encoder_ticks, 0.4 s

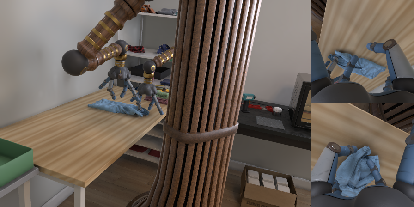R joints 28 62 -129 104 50 -65 -6, 437 -28 821, 0 0 -100, -20 98 0, 45, tips 0 -32 179, 146 0 158, 0 32 179, -146 0 158. L joints 87 45 -127 132 34 -99 -12, 382 208 949, 0 1 -100, -36 93 0, 42, tips 0 31 179, 146 0 157, 0 -30 179, -146 0 157. Torso joints 557. Base. Camera -981 888 1427, 78 -54 -32, -54 -83 9
2367,2757,585,3231,2614,1309,1975,45,0,-32,179,146,0,158,0,32,179,-146,0,158,3034,2559,602,3552,2438,917,1909,42,0,31,179,146,0,157,0,-30,179,-146,0,157,557,0,0,2048

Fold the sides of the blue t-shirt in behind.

2367,2758,586,3234,2615,1307,1976,46,0,-32,178,146,0,158,0,31,178,-145,0,158,3034,2559,602,3552,2438,917,1909,42,0,31,179,146,0,157,0,-30,179,-147,0,157,557,0,0,2048
